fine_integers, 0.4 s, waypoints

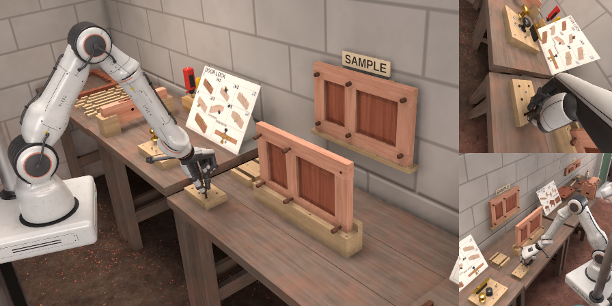R 546 236 81, 21 -9 -97, 39 92 0, 3, tips 22 53 176, 34 77 178, 9 79 178, -14 57 86, -30 57 77. Base. Camera 367 -1382 1044, 16 87 -46, 97 -23 -10
54635,23609,8113,5790,28601,-634,324,2240,5345,17627,3400,7684,17760,948,7914,17847,-1360,5717,8581,-2974,5709,7724,0,0,0

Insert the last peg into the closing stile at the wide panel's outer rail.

57263,20167,16026,8617,28479,1254,0,2239,7226,16908,3202,6932,17459,815,6763,17298,-1462,5896,8022,-3005,5855,7312,-1,-1,-3
